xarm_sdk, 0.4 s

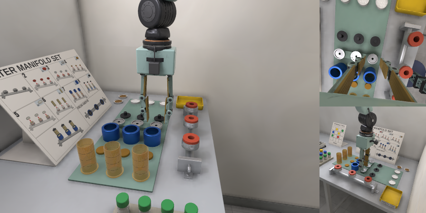R 678 -327 70, 0 0 -100, -100 -1 0, 60. Camera 581 267 389, 13 -90 -43, -99 -15 2
arm.set_servo_cartesian([677.7, -326.9, 69.7, 180.0, 0.1, -89.4])
arm.set_gripper_position(290)

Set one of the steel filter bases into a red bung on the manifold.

arm.set_servo_cartesian([678.3, -327.4, 49.2, 180.0, 0.1, -89.4])
